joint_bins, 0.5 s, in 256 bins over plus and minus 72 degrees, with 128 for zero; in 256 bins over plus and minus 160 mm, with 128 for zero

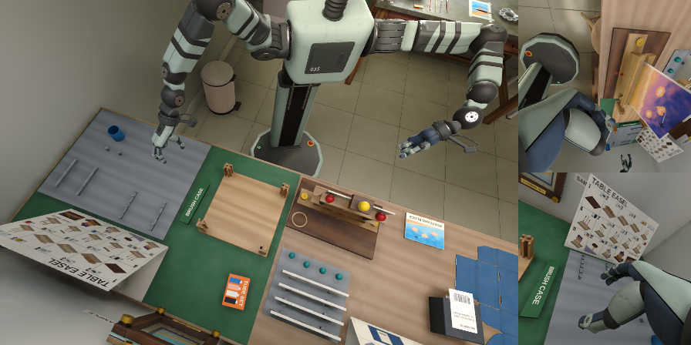R joints 152 25 -59 116 -24 8 7, 364 -558 208, 18 15 -97, 57 -82 -3, 65, tips 12 0 104, 20 78 105, 6 78 105, -8 34 56. L joints 124 72 55 111 35 -37 89, 479 188 283, 40 -92 -2, 24 8 97, 0, tips 18 -37 68, 14 -40 105, 5 -37 63, -8 -34 56. Torso joints 764. Base. Camera 806 -331 962, -41 7 -91, 11 99 3

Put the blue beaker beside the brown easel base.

129 150 113 112 127 130 133 206 128 128 128 128 128 128 128 128 128 128 128 128 128 128 128 128 128 128 128 0 128 128 128 128 128 128 128 128 128 128 128 128 128 128 128 128
